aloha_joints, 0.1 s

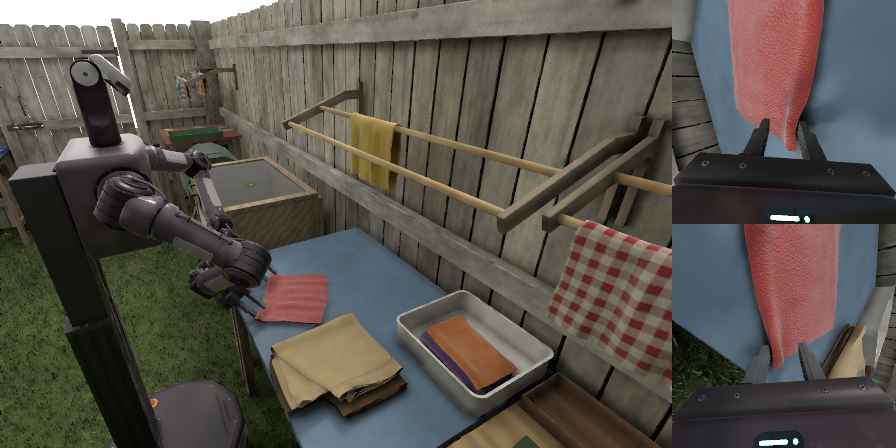R joints 58 30 -133 114 45 -99 15, 352 -143 38, 61 -35 -71, 62 -36 70, 39. L joints 69 36 -126 107 8 -44 1, 455 28 37, 61 -36 -71, -61 35 -71, 39. Torso joints 808. Base. Camera 142 -1091 811, 43 79 -44, 88 -48 -1
[1.199, 0.624, -2.192, 1.862, 0.132, -0.769, 0.009, 0.35, 1.016, 0.521, -2.323, 1.988, 0.786, -1.728, 0.255, 0.36, 0.808, 0.000, 0.000, 0.000]

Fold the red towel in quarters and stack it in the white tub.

[1.204, 0.651, -2.120, 1.904, -0.044, -0.791, 0.099, 0.37, 0.974, 0.588, -2.243, 2.038, 0.760, -1.697, 0.195, 0.37, 0.808, 0.000, 0.000, 0.000]
